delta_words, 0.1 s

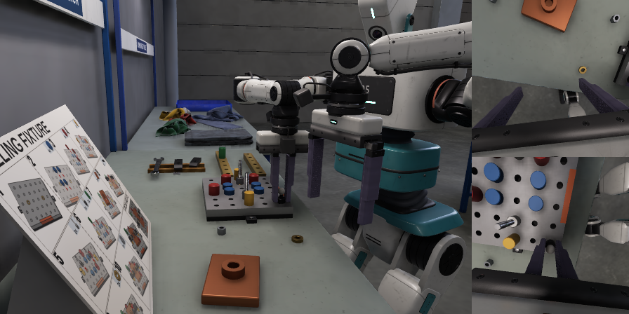R 120 323 874, 0 100 0, 99 0 13, 21. L 190 244 631, 0 100 0, -43 0 90, 128. Base. Camera 372, 0 25 97, 100 -2 0

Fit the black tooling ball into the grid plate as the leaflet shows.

R down 14 tipaway 0 close 21 L left 1 B500500500
